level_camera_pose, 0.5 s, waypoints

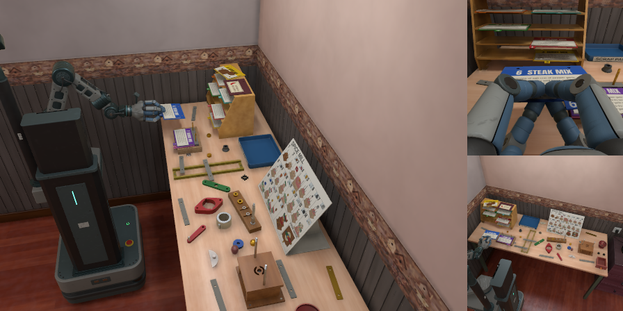R -371 1056 1755, 96 14 24, 7 69 -72, 6, tips 0 -12 156, 12 0 156, 0 13 156, -13 0 157. Base. Camera 1184, 1 61 79, 100 -1 0
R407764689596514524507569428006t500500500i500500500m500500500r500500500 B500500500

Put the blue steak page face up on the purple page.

R407764689596514524507569428000t500527481i462499467m499462469r540500467 B392499506
